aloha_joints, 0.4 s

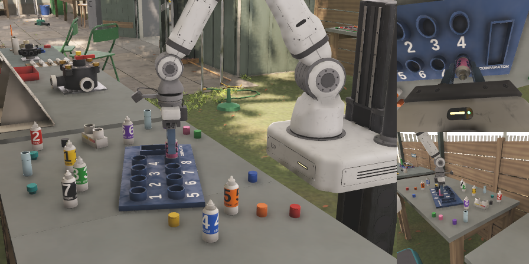R joints 12 25 126 0 29 2, 463 -88 903, -1 0 -100, -26 -97 0, 37. Torso joints 515. Base. Camera 856 1158 1383, -34 -89 -32, -93 36 -1
[0.217, 0.435, 2.204, 0.004, 0.509, 0.042, 0.33, 0.515, 0.000, 0.000, 0.000]

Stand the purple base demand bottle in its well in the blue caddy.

[0.217, 0.424, 2.203, 0.005, 0.521, 0.042, 0.40, 0.515, 0.000, 0.000, 0.000]
